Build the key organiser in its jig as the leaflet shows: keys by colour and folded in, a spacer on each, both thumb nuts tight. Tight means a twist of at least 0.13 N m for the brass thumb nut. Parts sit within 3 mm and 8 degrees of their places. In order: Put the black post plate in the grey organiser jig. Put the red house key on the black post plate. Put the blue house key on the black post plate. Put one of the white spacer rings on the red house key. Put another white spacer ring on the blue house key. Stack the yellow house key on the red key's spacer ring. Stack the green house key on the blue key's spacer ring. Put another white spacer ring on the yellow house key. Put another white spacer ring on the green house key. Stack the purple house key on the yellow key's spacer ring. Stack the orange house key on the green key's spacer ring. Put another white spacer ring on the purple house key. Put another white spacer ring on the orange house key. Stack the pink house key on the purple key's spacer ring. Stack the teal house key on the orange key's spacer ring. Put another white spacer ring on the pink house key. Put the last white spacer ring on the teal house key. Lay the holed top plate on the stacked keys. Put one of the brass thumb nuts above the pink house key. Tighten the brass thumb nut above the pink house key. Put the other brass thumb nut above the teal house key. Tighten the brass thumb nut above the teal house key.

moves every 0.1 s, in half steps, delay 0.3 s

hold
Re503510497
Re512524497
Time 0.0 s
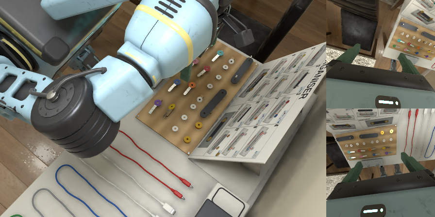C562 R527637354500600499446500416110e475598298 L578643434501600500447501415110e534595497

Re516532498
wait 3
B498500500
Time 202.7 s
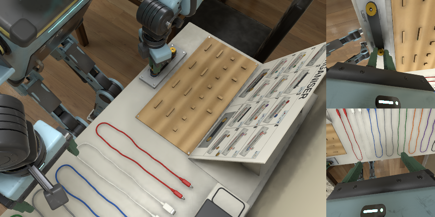C562 R457637286501600499446500416110e389617271 L503693386501600501546500411018e546628449

L500504500500588500500e500500498
L500504500500608500500
L500504500500612500500
L500504500500612500500e500500498
L500504500500614500500
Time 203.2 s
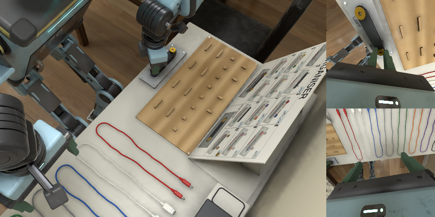C562 R457637286501600499446500416110e389617271 L503694386501600500504500400018e546628449

L500504500498614500500
L500504500498612500500e500504500
L500504500500612500500
L500504500500612500500e500498498
L500504500498612500500
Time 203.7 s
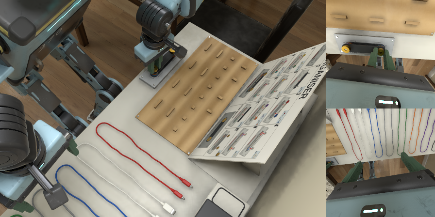C562 R457637286501600499446500416110e389617271 L503694386501600500415501448018e546629449

L500504500498614500500
L500504500500612500500e499500496
L500504500500612498500
L500504500498612499500
L500504500498612500500
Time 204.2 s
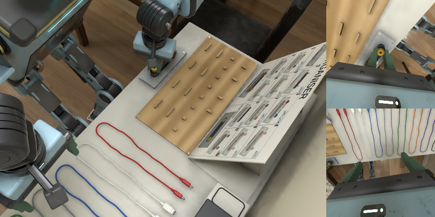C562 R457637286501600499446500416110e389617271 L503694386501600500413500549018e546629449

L500504500500612500500e500498498
L500504500500612500500
L500504500500612500500
L500504500500612500500e500500498
L500504500498612500500
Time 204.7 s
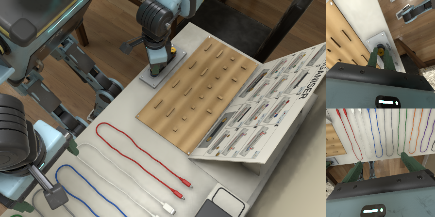C562 R457637286501600499446500416110e389617271 L503694386501600500500500600018e546629449

L500504500498612500500
L500504500498612500500e500504502
L500504500500612500500
L500504500500612500500e500498498
L500504500498606500510
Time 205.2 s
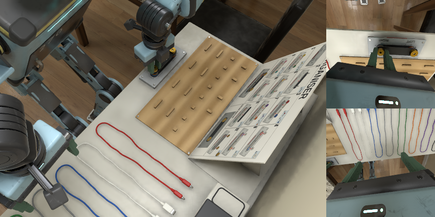C562 R457637286501600499446500416110e389617271 L503694386501600500587499550018e546629449

L500504500498566500508
L500502500500522500500
hold
L500498500500500500500
hold
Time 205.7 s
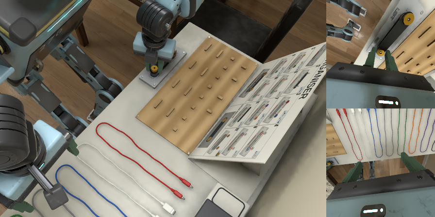C562 R457637286501600499446500416110e389617271 L503695386501600500595499470026e546629449

hold
L500500500500452500500
L500500500500406500500e500498500
L500500500500390500500
L500500500502388500500
L500500500502388500500e499494496
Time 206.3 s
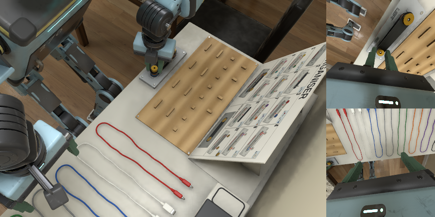C562 R457637286501600499446500416110e389617271 L503695386501600500600499494026e546629449

L500500500500388500500
L500500500500388500500
L500502500500390502500e500500502
L500500500500388500500
L500498500502388500500
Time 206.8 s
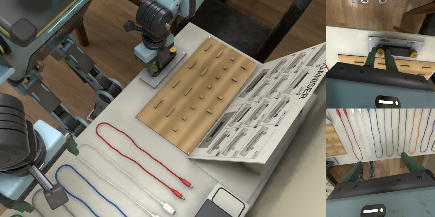C562 R457637286501600499446500416110e389617271 L503694386501600500554499584026e546629449

L500500500502390501500
L500500500500388500500e500498500
L500500500500388500500
L500500500500388500500e500496502
L500500500502388500500
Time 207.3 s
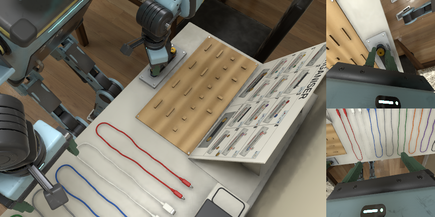C562 R457637286501600499445500416110e389617271 L503695386501600500454500589026e546629449

L500500500502390500500
L500500500500388502500e498498499
L500500500500388500500
L500500500500388500500
L498502500500388502500e500502500
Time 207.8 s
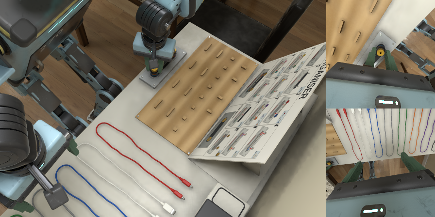C562 R457637286501600499445500416110e389617271 L503695386501600500400501504026e546629449

L500500500500388500500
L500498500500390500500
L500498500500390500500e500496502
L500500500502388501500
L500500500502388500500
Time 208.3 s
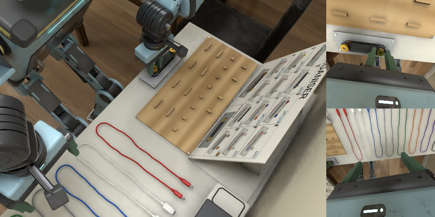C562 R457637286501600499446500416110e389617271 L503694386501600500448501414026e546629449

L500500500500396500500e498496499
L500500500500436500500
L500500500500478500488
L500502500
hold
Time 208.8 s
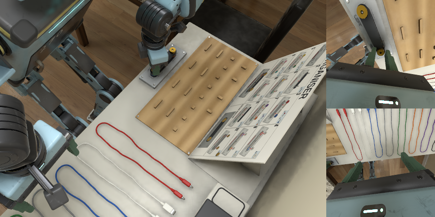C562 R457636286501600499446500416110e389616271 L503694386501600500543500410026e546628449

L500500500500500500492
hold
hold
L500500500498548500500
L500500500498594500500
L500500500500610500500e499496496
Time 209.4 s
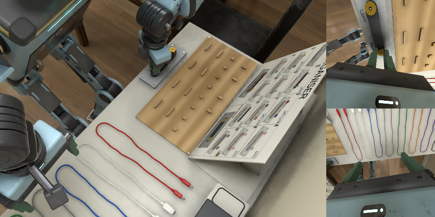C562 R457637286501600499445500416110e389617271 L503694386501600501547500412019e546628448

L500502500500610500500
L500502500498612500500
L500502500498612500500e500500502
L500502500498612500500
L500502500500612500500
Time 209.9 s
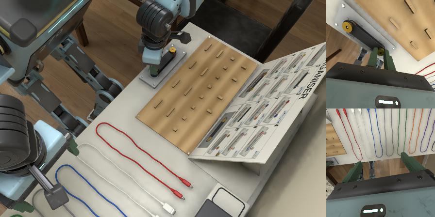C562 R457637286501600499446500416110e389617271 L503694386501600501462501407018e546629449

L500500500500612500500e500500498
L500502500498612500500
L500502500498612500500e500500502
L500502500500612498500
L500502500500612498500e499500496
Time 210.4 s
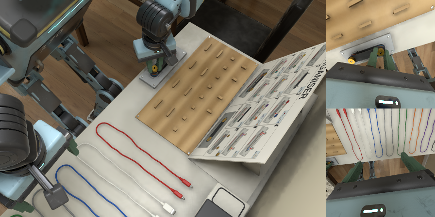C562 R457637286501600499446500416110e389617271 L503695386501600501401501488018e546629449

L500500500500612500500
L500500500500612500500e500496500
L500500498498610500500
L500502498498612500500
L500500500498612500500e498500499
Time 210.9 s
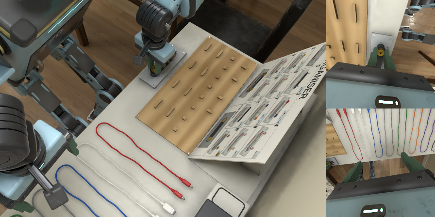C562 R457637286501600499446500416110e389617271 L503695386501600500433500574018e546629449

L500500500500612500500
L500502500500612500500
L500500500498610500500e500500502
L500500500498612500500
L500500500500612500500
